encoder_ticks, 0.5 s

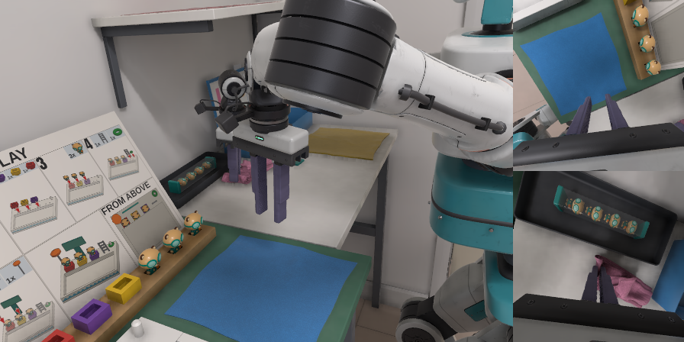R joints 88 -3 -88 34 -101 86 -152, 638 -52 19, 12 -7 -99, 17 -98 9, 6. L joints 132 53 -125 121 -71 74 -46, 394 226 105, 7 -5 -100, 96 -25 8, 33. Torso joints 267. Base. Camera 110 786 459, 44 -80 -40, -89 -45 -8
3046,2009,1048,2440,904,3031,318,6,3548,2652,626,3428,1235,2891,1527,33,267,0,0,2048

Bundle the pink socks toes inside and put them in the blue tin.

3045,1995,1055,2426,912,3027,318,0,3548,2653,626,3427,1236,2892,1525,33,267,0,0,2048
